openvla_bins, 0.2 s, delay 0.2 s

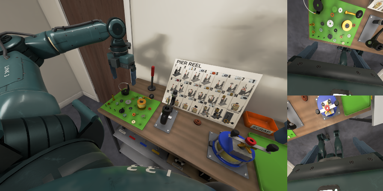R 296 94 148, 0 77 64, 80 39 -46, 110. L -97 -80 485, 0 76 65, 86 33 -39, 107. Base. Head 37 40. Camera 484, 0 -77 -64

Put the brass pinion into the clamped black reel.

128 128 128 128 128 128 255 108 133 156 128 128 129 113 128 128 128 128 128
